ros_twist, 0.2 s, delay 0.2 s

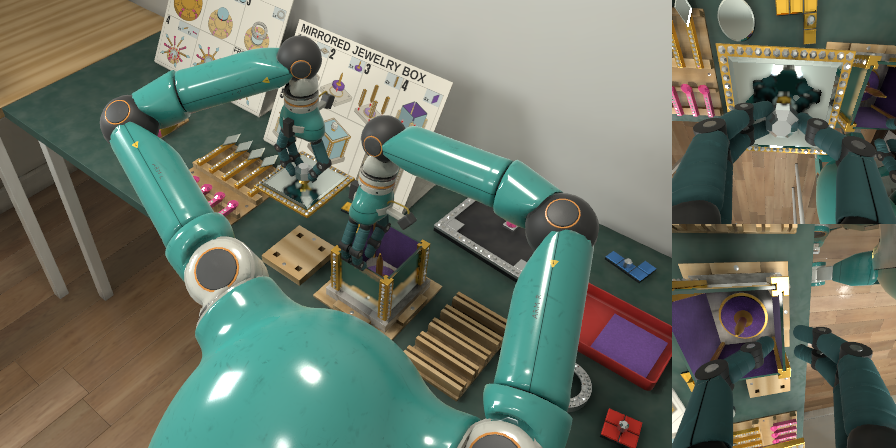R 344 168 933, -17 1 -98, -98 -1 17, 20, tips 0 -19 146, 12 18 146, -12 18 147. L 397 353 993, 0 0 -100, -1 -100 0, 22, tips 0 19 144, 12 -19 146, -12 -20 146. Base. Camera -300 -313 1798, 54 46 -70, 64 -77 0

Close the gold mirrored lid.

right_twist: {linear: {x: 0.046, y: -0.197, z: 0.054}, angular: {x: 0.00, y: 0.00, z: 0.00}}
right_gripper: {position: 0.046}
right_thumb: {thumb_x: 0.000, thumb_y: 0.000, thumb_z: 0.000}
right_index: {index_x: 0.000, index_y: 0.000, index_z: 0.000}
right_middle: {middle_x: 0.000, middle_y: 0.000, middle_z: 0.000}
left_twist: {linear: {x: 0.002, y: -0.208, z: -0.010}, angular: {x: 0.00, y: 0.00, z: 0.00}}
left_gripper: {position: 0.007}
left_thumb: {thumb_x: 0.000, thumb_y: 0.000, thumb_z: 0.000}
left_index: {index_x: 0.000, index_y: 0.000, index_z: 0.000}
left_middle: {middle_x: 0.000, middle_y: 0.000, middle_z: 0.000}
cmd_vel: {linear: {x: 0.000, y: 0.000}, angular: {z: 0.00}}
